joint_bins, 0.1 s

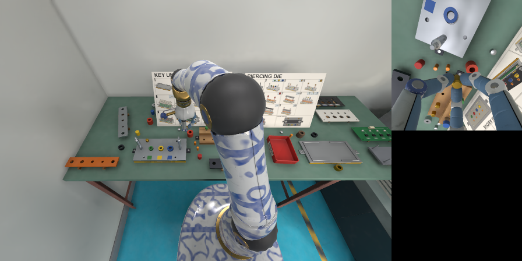R joints -42 22 -19 101 7 59 26, 463 195 141, 0 -1 -100, 99 -11 0, 10, tips 0 -13 147, 11 7 147, -11 6 146. Torso joints 519. Base. Camera 15 151 687, 61 0 -79, 0 -100 0

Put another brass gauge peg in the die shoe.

123 134 127 125 131 125 136 0 128 128 128 128 128 128 128 128 128 128 128 128 128
